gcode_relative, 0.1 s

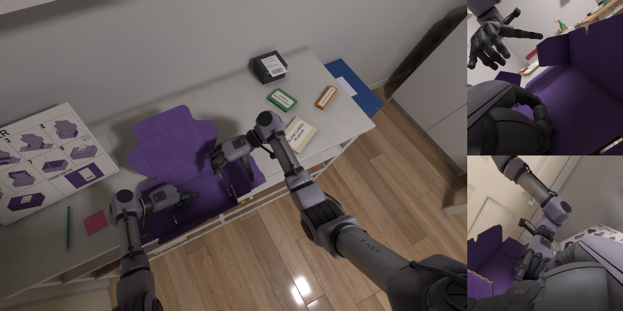R 496 -127 910, -6 42 -91, 7 91 41, 85, tips 89 -15 95, 24 89 127, 5 80 125, -14 81 122, -41 106 101. L 483 60 806, 3 -37 -93, -7 92 -37, 0, tips 33 -78 95, 26 -110 121, 5 -40 64, -11 -37 58, -27 -36 54. Base. Camera 215 -26 1662, 38 -18 -91, -42 -91 0

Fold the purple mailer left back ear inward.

T1 G91 G1 X3.8 Y12.0 Z-8.7 A0.9 B0.8 C0.9 S81.0
T1 M100 (thumb) 1.8 1.6 -1.0
T1 M100 (little) -0.7 -1.2 0.8
